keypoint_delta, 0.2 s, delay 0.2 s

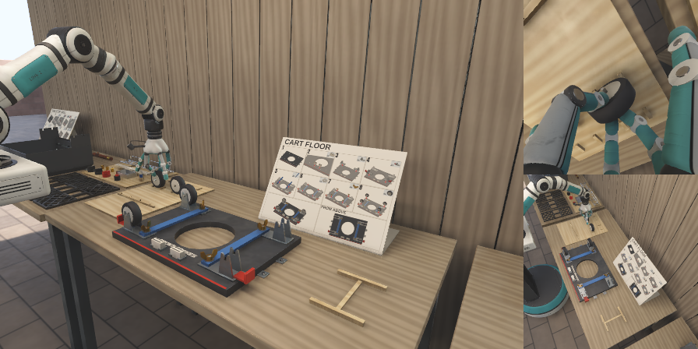R -443 389 1358, 0 100 0, 60 0 80, 21, tips 0 -18 146, 99 -32 140, 10 16 145, -10 16 146, -98 -32 141. Base. Camera 464, 0 28 96, 100 -1 0

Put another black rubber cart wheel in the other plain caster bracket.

R508448496509500512491500488t500531477i491503505m486476482r513475481l508503504 B500500500
